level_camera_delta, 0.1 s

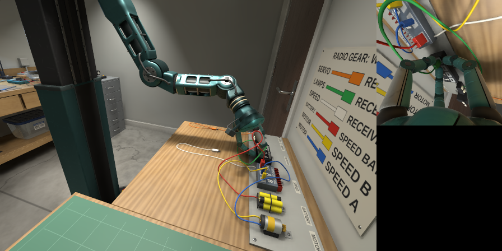R 249 307 481, 44 88 -17, -14 26 96, 19, tips 0 -18 153, 15 9 152, -15 9 153. Base. Camera 353, 2 42 91, 100 -5 0

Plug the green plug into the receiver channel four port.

R496497501500500500502t500499500i500500500m499500500 B500500500
